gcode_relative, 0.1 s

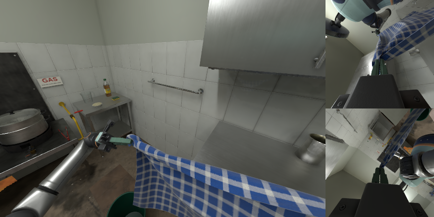R 83 -399 1291, 69 70 -17, -67 52 -53, 2. L 425 83 1141, -43 -86 29, 28 -43 -86, 2. Head -5 28. Camera 131 -8 1429, 88 -8 -47, -9 -100 0

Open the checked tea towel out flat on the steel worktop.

T1 G91 G1 X0.4 Y-0.4 Z-4.2 A-0.3 B-0.7 C0.4 S0.2
T2 G91 G1 X1.1 Y-2.0 Z-10.4 A1.1 B2.4 C-1.1 S0.4
